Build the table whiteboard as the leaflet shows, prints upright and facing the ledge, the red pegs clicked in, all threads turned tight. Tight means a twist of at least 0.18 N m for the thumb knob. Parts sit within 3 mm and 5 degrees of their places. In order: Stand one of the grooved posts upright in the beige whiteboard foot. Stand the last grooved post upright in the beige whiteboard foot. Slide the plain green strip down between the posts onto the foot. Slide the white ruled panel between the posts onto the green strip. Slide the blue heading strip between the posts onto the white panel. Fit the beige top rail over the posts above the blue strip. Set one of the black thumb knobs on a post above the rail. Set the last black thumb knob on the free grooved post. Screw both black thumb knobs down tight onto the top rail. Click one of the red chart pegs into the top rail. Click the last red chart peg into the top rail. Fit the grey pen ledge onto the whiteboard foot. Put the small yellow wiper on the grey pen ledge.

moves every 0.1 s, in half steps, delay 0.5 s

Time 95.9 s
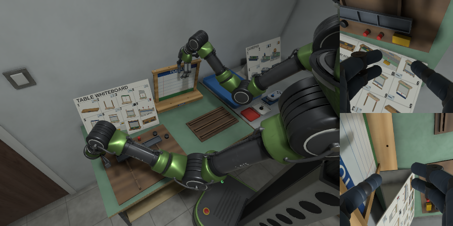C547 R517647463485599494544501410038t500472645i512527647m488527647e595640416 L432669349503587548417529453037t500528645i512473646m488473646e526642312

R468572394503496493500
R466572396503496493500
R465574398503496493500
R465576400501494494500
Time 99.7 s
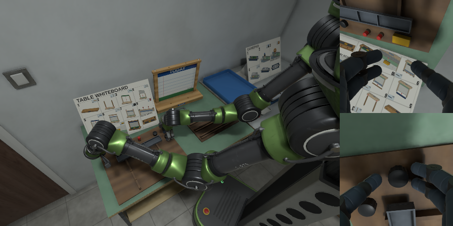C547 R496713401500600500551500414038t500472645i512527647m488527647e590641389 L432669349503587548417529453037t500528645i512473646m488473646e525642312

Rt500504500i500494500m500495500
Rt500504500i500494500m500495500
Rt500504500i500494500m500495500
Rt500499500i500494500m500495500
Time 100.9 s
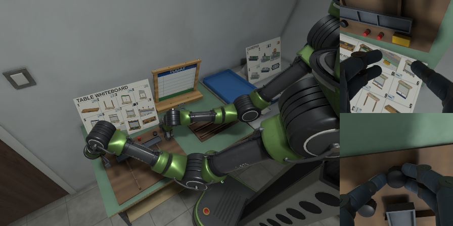C547 R496713401500600500551500414019t500480645i512516647m488517647e590641389 L432669349503587548417529453037t500528645i512473646m488473646e525642312

R504456499
R504450499
R504454499
R502468500
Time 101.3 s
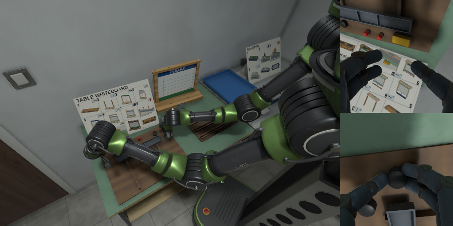C547 R496713401500600500551500414018t500481645i512516646m488517646e590641389 L432669349503587548417529453037t500528645i512473646m488473646e525642312

hold
hold
R502496502
hold
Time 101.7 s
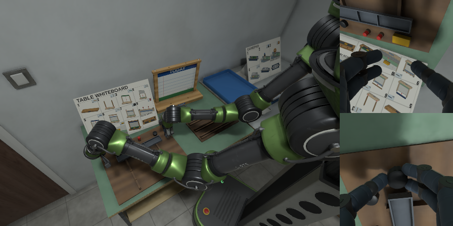C547 R496706401500600500551500414018t500481645i512516647m488517646e591642389 L432669349503587548417529453037t500528645i512473646m488473646e525642312

hold
R504486510 L509506494496498501500
R503470520 L514518488490496500500
R504442538500500502500 L525536478480494499500
R505420554 L533550468472492501500
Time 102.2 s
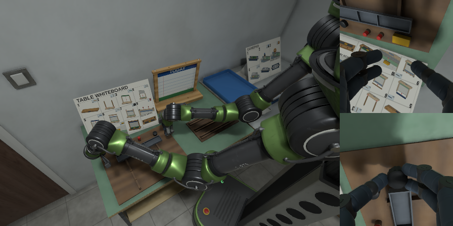C547 R496703401500600500551500414018t500481645i512516647m488517646e591642389 L432669349503587548417529453037t500528645i512473646m488473646e525642312

R505400566 L542564461465488500500
R506390574502500502500 L545572456464488500500
R507386576 L545574456462486500500
R505386576 L545574454462488500500
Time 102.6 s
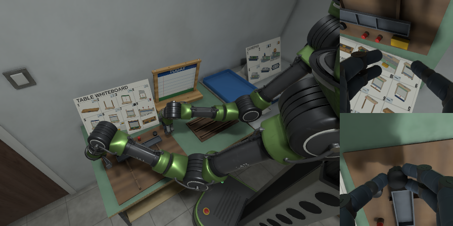C547 R496700403500600500551500414018t500481645i512516647m488517646e592642389 L433671348503589546417528451037t500528645i512473646m488473646e526642312

R505386576 L543572456462488500500
R505386576502500502500 L542568459464488500500
R507386578 L535556466472490501500
R507386578 L526540475480492499500
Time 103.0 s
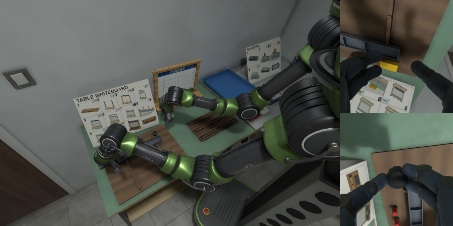C547 R496684414499600500551501414018t500481645i512516647m488517646e592642392 L440682341501596528421518442037t500528645i512473646m488473646e533645312

R507386578 L516522485488496500500
R507386576502500502500
R507386576
R507386576
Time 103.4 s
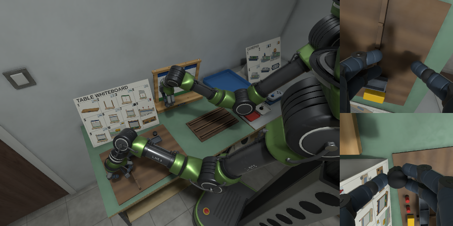C547 R497666427498600501551502414018t500481645i512516647m488517646e588640397 L446694333500600507425505434037t500528645i512473646m488473646e540648312

R506388574
R506396570502500500500
R505416556
R505438542502500502500
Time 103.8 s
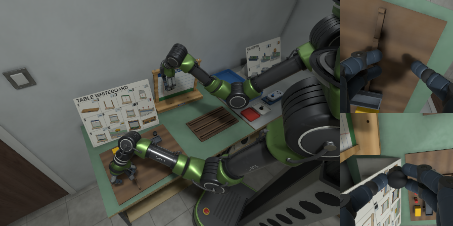C547 R497647440498600502551503414018t500481645i512516647m488517646e582635404 L449698330500600500427500432037t500528645i512473646m488473646e543649312

R506464521
hold
hold
R502498500
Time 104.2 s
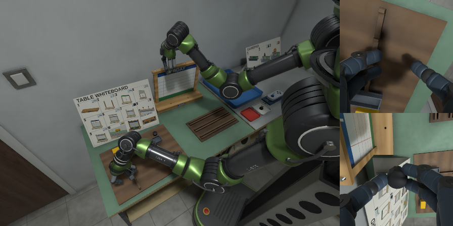C547 R498629452497600503551504414018t500481645i512516647m488517646e574627411 L449698330500600500427500432037t500528645i512473646m488473646e543649312

hold
hold
hold
hold
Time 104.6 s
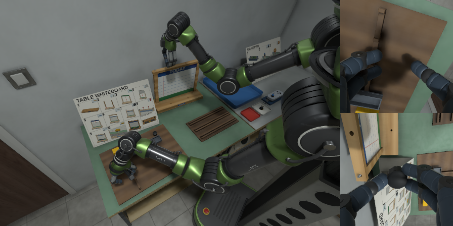C547 R498623456497600503551505414018t500481645i512516647m488517646e571623415 L449698330500600500427500432037t500528645i512473646m488473646e543649312

L502498502
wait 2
B500498496
B499494484
B497488468
B495483452
B494478440
B494476432
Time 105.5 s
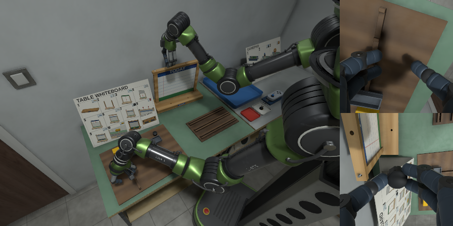C547 R498623456497600504551505414018t500481645i512516647m488517646e571623415 L449698331500600500427500432037t500528645i512473646m488473646e543649312

B494475430
R501498497 B494476433
B494479441
B495483453
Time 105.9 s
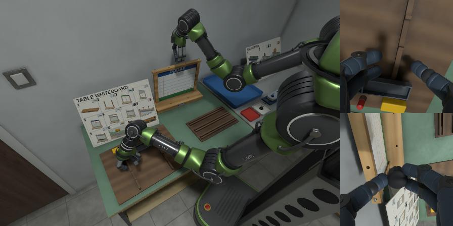C547 R515623471497600504542505409018t500481645i512516647m488517646e582623421 L453699352500600500420500440037t500528645i512473646m488473646e545649321

B497489468
B499495485
hold
hold
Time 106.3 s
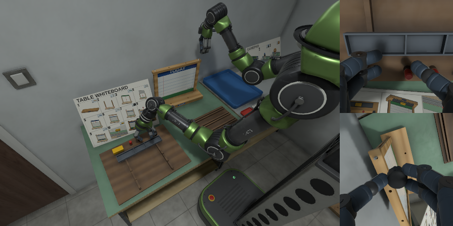C547 R554623496498600504523505403018t500481645i512516647m488517646e608623433 L469698391500600500410500457037t500528645i512473646m488473646e552649343

hold
hold
hold
hold
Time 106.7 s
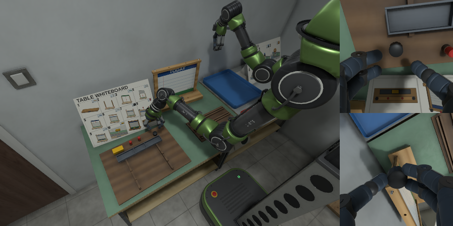C547 R571623503498600504515505401018t500481645i512516647m488517646e623623437 L478698405499600500407499464037t500528645i512473646m488473646e558649353

hold
hold
hold
L503514501
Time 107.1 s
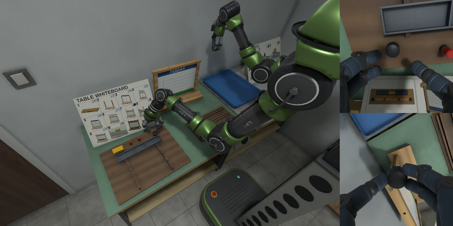C547 R569623503498600505515505401018t500481645i512516647m488517646e622623437 L477698405500600500407500464037t500528645i512473646m488473646e557649353

L504528502
L505548504
L504558502500502500500
L504558502
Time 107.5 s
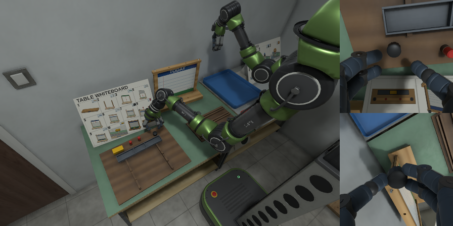C547 R570623503498600505515505401018t500481645i512516647m488517646e622623437 L477698405500600500407500464037t500528645i512473646m488473646e557649353

L503550501
L502536499
L502524499
L502512499
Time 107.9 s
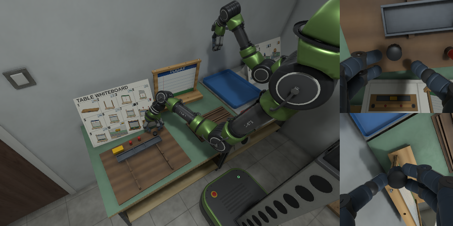C547 R570623503498600505515505401018t500481645i512516647m488517646e622623437 L477704405500600500407500464037t500528645i512473646m488473646e557649353

L502506499
hold
Lt500496500i500503500m500503500
Li500504500m500504500
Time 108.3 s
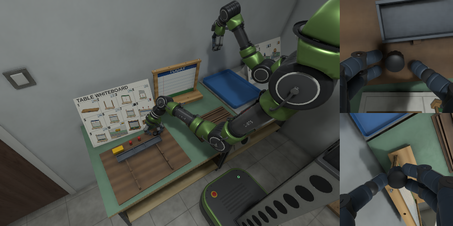C547 R569623503498600505515505401018t500481645i512516647m488517646e622623437 L477712406500600500406500465037t500528645i512473646m488473646e557649353

Lt500495500
Lt500496500i500504500m500504500
Lt500496500i500504500m500504500
Lt500496500
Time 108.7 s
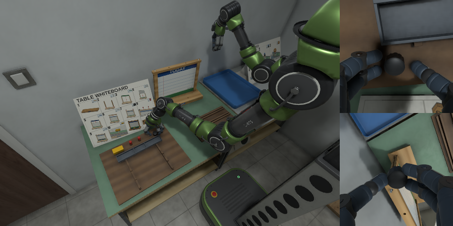C547 R569623503498600505515505401018t500481645i512516647m488517646e622623437 L477713406500600500406500465037t500528645i512473646m488473646e557649353

Lt500496500i500504500m500504500
Lt500496500i500504500m500504500
Lt500501500m500499500
Lt500498499i500501500m500501500
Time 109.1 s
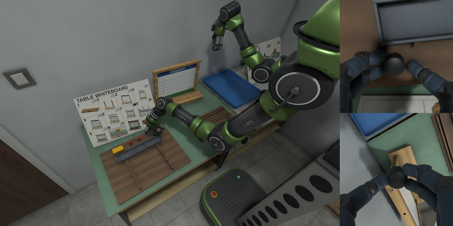C547 R569623503498600505515505401018t500481645i512516647m488517646e622623437 L477713406500600500406500465027t500522645i512478646m488478646e557649353

Lt500493498i500504499m500505499
Lt500490496i500505498m500507498
L502496499t500492497i500504498m500505498
L502492499t500492497i500506498m500506498
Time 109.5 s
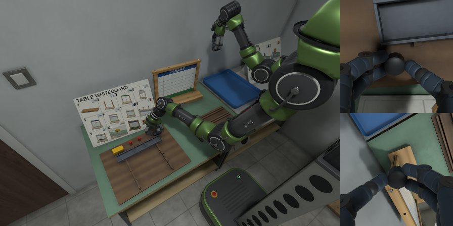C547 R569623503498600505515505401018t500481645i512516647m488517646e622623437 L477713406500600500406500465021t500519646i512481646m488481646e557649353

L502482499t500493498m500507498
L503468498
L503456498
L503450498
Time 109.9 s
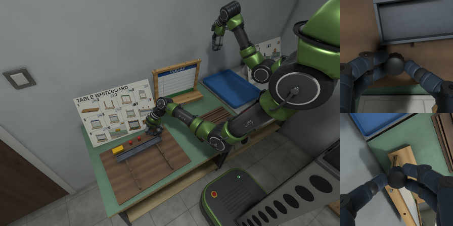C547 R569623503498600505515505401018t500481645i512516647m488517646e622623437 L477713406500600500406500465019t500518645i512482646m488481646e557649353

L502454499
L503468501
L503482501
hold
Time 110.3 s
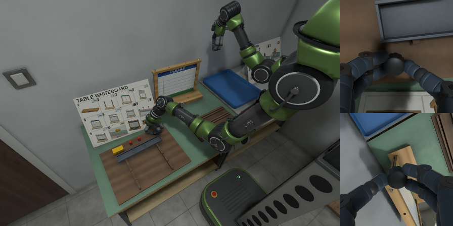C547 R569623503498600505515505401018t500481645i512516647m488517646e622623437 L477710406500600500406500465019t500518645i512482646m488481646e557649353

hold
hold
R496502500500496500500 L497488511
R484508500500490500500 L495476526500498500500
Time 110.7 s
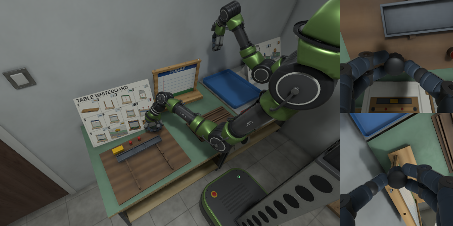C547 R570623503498600505515505401018t500481645i512516647m488517646e622623437 L477704406500600500406500465019t500518645i512482646m488481646e558649353

R465516505497480499500 L490454553500496500500
R449524508496472498500 L486438574498492501500
R436530511496466498500 L484420589498492501500
R432534511496462498500 L484410594498492501500
R431536509497462499500 L487400594498492501500
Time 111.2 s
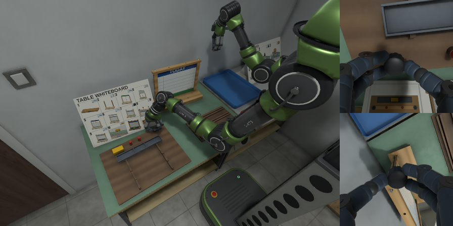C547 R569623503498600505516505401018t500481645i512516647m488517646e622623437 L477703406500600500406500465019t500518645i512482646m488481646e557649353

R435536509497464499500 L490394591498492501500
R448536506497470499500 L492390587500492500500
R461534505498476501500 L493388581500492500500
R478528502 L494386579500492500500
